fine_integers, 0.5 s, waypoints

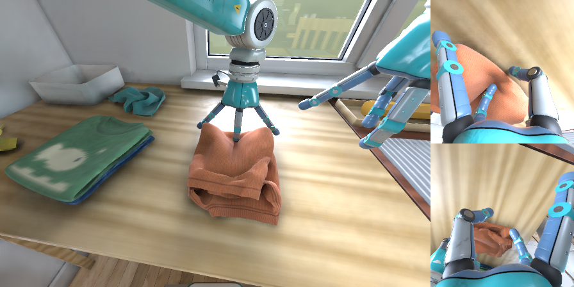R 335 -218 126, -1 0 -100, -79 62 1, 44, tips 0 -29 123, 96 0 108, 0 28 123, -92 0 112. L 468 -53 19, -12 2 -99, 98 -14 -13, 35, tips 0 24 124, 93 0 111, 0 -24 123, -95 0 110. Base. Head 0 42. Camera 161 0 257, 74 0 -67, 0 -100 0
33515,-21821,12635,13693,-28231,-117,4360,0,-2865,12318,9614,0,10837,0,2835,12342,-9173,0,11244,46759,-5272,1853,-23001,-19879,1175,3476,0,2407,12352,9328,0,11115,0,-2409,12349,-9494,0,10977,0,0,0,16,7339

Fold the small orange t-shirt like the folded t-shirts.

33513,-21816,12637,13693,-28230,-116,4344,0,-2812,12315,9642,0,10812,0,2792,12334,-9517,0,10917,46666,-5296,1318,-23004,-19882,1171,3480,0,2371,12331,9564,0,10858,0,-2381,12297,-9618,0,10916,-17,0,0,-1,7344
